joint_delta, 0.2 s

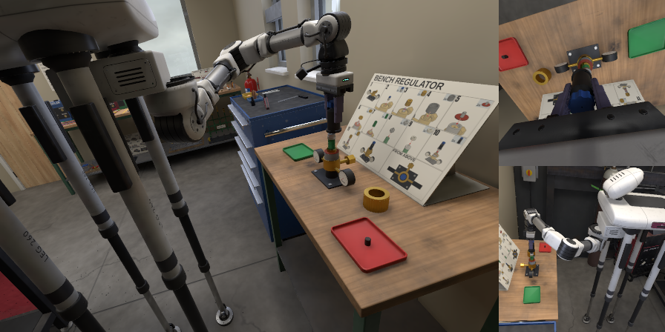R joints -55 108 78 114 -111 -93 -61, 661 -41 1062, 0 0 -100, 1 100 0, 35. Torso joints 654. Base. Camera 309 -633 1282, 12 88 -46, 96 -22 -17

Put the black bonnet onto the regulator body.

R484497502505504499512490 B500500500
